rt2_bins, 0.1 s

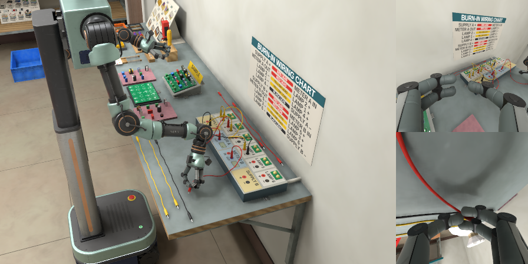R 311 -491 32, -40 -43 -81, 39 -88 27, 0, tips 0 -6 128, 12 7 130, -12 0 128. L 423 147 323, 77 -54 -33, -57 -82 0, 18, tips 0 18 130, 12 -17 130, -12 -17 130. Base. Camera -65 -1645 1197, 27 76 -59, 94 -34 0

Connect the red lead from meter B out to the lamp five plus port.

0 128 128 131 128 128 128 255 128 128 128 128 128 128 128 128 128 128 128 128 128 128 128 218 128 128 128 128 128 128 128 128 128 128 128 128
